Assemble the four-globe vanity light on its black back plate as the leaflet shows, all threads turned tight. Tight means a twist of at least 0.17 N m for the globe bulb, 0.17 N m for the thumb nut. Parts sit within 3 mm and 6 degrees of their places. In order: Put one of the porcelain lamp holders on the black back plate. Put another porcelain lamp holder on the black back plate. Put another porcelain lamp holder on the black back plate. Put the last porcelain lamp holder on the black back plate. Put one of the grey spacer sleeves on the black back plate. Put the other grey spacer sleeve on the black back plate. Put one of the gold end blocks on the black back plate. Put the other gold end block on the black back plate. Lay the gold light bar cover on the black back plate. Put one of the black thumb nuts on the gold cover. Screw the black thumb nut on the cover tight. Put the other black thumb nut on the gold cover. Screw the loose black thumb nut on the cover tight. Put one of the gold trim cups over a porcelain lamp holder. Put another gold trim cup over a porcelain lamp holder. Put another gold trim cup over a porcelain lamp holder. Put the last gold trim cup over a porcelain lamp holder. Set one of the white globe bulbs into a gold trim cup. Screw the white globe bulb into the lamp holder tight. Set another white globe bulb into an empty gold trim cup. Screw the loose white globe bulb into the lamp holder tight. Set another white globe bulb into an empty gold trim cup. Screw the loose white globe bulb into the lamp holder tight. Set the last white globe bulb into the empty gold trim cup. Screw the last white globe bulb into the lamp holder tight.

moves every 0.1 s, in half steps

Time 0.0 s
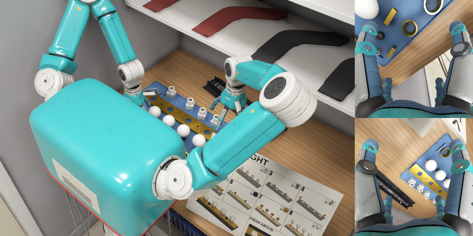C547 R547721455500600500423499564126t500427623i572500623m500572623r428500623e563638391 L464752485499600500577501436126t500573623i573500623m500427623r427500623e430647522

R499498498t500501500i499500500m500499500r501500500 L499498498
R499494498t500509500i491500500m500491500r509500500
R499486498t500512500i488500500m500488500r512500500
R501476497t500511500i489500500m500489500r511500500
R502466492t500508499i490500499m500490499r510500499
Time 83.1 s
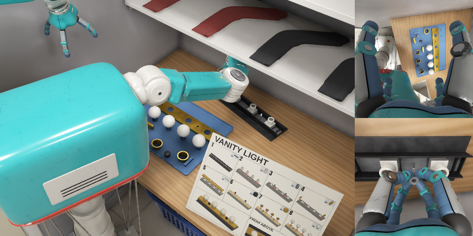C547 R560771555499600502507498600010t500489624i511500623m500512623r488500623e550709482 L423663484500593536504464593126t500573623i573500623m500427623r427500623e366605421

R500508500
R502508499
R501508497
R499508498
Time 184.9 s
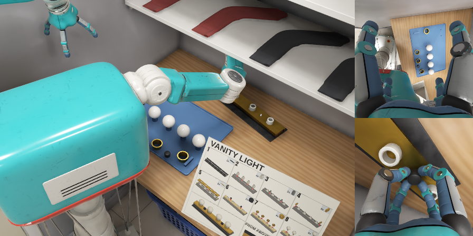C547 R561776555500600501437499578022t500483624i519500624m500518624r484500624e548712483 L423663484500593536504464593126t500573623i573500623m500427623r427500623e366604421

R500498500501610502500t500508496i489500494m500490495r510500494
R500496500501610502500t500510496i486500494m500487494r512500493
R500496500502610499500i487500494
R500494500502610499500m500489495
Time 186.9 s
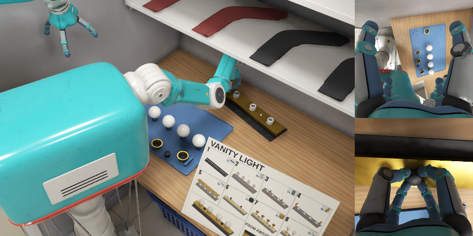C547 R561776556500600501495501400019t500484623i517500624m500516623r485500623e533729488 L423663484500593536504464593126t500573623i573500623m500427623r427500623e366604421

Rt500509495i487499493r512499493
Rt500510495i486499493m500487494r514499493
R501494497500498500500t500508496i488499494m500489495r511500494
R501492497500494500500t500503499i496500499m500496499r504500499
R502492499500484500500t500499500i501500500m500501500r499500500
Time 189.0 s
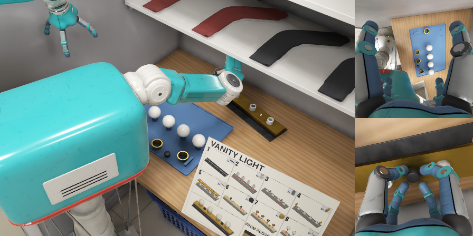C547 R561775556500600501518499598030t500479623i522500623m500522623r478500623e546715484 L422663484500593536504464593126t500573623i573500623m500427623r427500623e366604421

R500496500500392500500
R499498498497394499500
R500498500497392499500
R500498500498392501500
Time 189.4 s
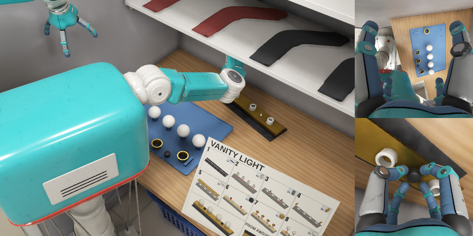C547 R561775556500600501440499580030t500479623i522500623m500522623r478500623e548712484 L423663484500593536504464593126t500573623i573500623m500427623r427500623e366604421

R499498498500392500500
R502498499500396500500
R501502497498424501500
R500506500500456500500
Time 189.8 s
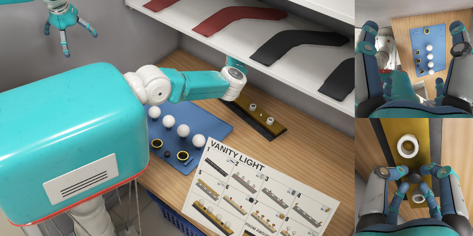C547 R561775556500600501402499521030t500479623i522500623m500522623r478500623e549710484 L423663484500593536504464593126t500573623i573500623m500427623r427500623e366604421

R500504500500480500500
hold
hold
hold
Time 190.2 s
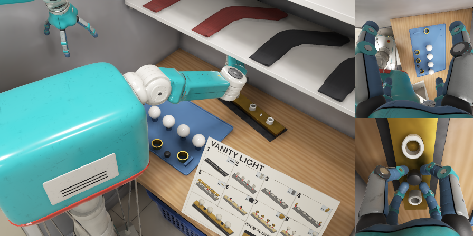C547 R561776556500600501401499512030t500479623i522500623m500522623r478500623e549710484 L423663484500593536504464593126t500573623i573500623m500427623r427500623e366604421

R500496500502504499500t500506500i496500500m500495500r505500500
R502496499502508499500
R501496497500520500500t500506500i496500500r505500500
R499498498500538500500t500504500i495500500m500499500r505500500
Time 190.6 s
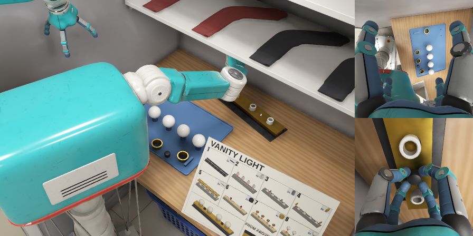C547 R561776556500600502403500524022t500483624i519500623m500519624r482500623e549710484 L423663484500593536504464593126t500573623i573500623m500427623r427500623e366604421

R500498500500566500500t500500499i495500500r501500500
R500498500500592500500t500504498i497500499m500495498r504500498
R500498500501606502500t500509496i491500495m500489495r510500495
R500498500503608501500t500510496i488500494m500486494r512500494
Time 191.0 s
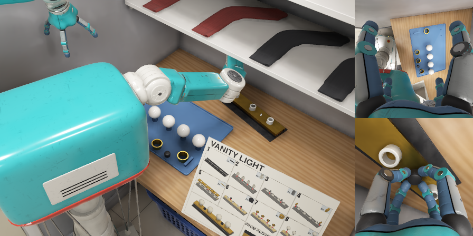C547 R561776556500600501440499580021t500484623i518500623m500518623r484500623e548712484 L423663484500593536504464593126t500573623i573500623m500427623r427500623e366604421

R500496500502608499500i488500494
R500496500502608499500t500510495i487500494m500486494r512500494
R501496502502606499500i486500493m500485493
R501496502503608501500t500511494i485500492r513500493
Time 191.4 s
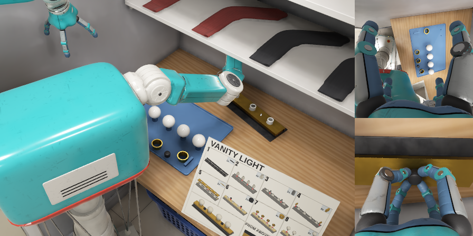C547 R561776556500600501517499599020t500485623i518500623m500518623r484500623e546715484 L422663484500593536504464593126t500573623i573500623m500427623r427500623e366604421

R501496502503608501500t500512494i484500492m500484492r515500493
R501496502502608499500m500483492
R501494502500608500500t500512494i484500492e491508505
R501494502502608499500
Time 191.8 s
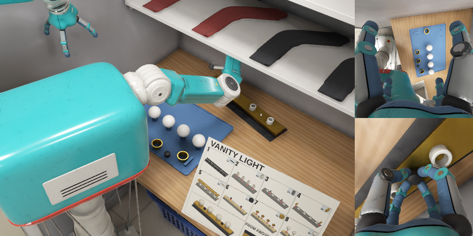C547 R561776556500600501583500555019t500485623i518500623m500518623r485500623e544718484 L422663484500593536504464593126t500573623i573500623m500427623r427500623e366604421

R501496502502608499500
R500496500502608499500
R502496499502608499500
R502496499502608499500
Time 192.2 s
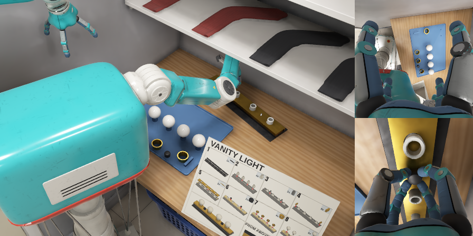C547 R561776556500600501598500478019t500485623i518500623m500517623r485500623e541721485 L422663484500593536504464593126t500573623i573500623m500427623r427500623e366604421

R502496499502608499500
R502496499500608500500
R503498498500608500500
R503498496502608499500
